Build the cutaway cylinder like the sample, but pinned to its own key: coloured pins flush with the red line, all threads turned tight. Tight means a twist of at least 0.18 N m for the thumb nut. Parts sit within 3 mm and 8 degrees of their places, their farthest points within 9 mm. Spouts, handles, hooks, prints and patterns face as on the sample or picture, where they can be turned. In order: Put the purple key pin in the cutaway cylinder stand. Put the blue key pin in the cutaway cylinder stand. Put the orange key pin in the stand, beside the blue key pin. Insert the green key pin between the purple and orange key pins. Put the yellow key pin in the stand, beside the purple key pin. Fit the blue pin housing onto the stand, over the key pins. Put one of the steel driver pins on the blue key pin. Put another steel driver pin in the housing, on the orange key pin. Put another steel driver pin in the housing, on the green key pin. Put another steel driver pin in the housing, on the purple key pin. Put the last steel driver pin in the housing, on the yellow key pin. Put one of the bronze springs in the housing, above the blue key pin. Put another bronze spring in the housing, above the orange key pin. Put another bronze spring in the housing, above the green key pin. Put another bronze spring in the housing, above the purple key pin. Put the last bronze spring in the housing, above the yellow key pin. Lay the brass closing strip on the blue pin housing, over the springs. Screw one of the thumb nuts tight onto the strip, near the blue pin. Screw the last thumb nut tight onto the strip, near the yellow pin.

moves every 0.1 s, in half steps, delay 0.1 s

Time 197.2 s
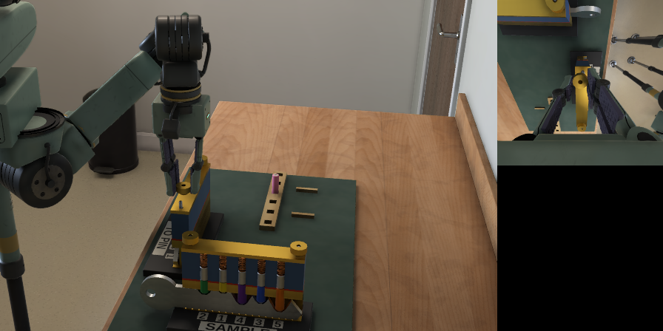C525 R476635520501600501401500515024e464603604

R496510499
R500506500
hold
hold
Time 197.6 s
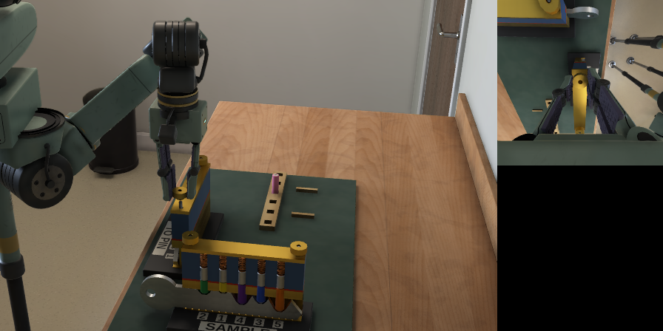C525 R475637519500600500401500515024e466605604

hold
R500502500
R500506500
R499510501
R499510501
R500510500499500499500
